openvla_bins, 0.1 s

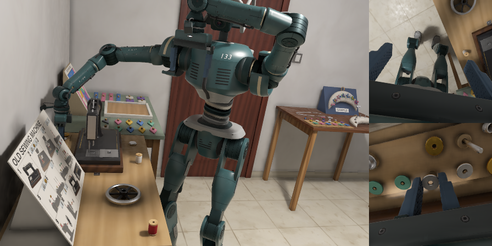R -575 66 1446, -13 94 31, -22 -33 92, 25. L 14 -172 1004, -13 94 32, -88 -26 40, 110. Base. Camera 641, 13 -94 -32

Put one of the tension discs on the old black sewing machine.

132 116 119 128 128 128 32 128 128 128 128 128 128 255 128 128 128
